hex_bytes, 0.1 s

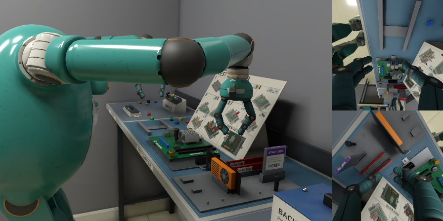R 199 235 777, 0 100 -1, -95 0 31, 25, tips 0 -22 145, 12 20 147, -12 21 146. L -57 210 1188, 13 92 -36, 94 0 35, 68, tips 0 43 145, 12 -42 147, -12 -42 147. Base. Camera 1223, 0 23 97, 100 -2 0

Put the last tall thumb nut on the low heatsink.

8B471A7FE80681275DCCC800800800800800800800800800800800800800800800758800800800800800800800800800800800800
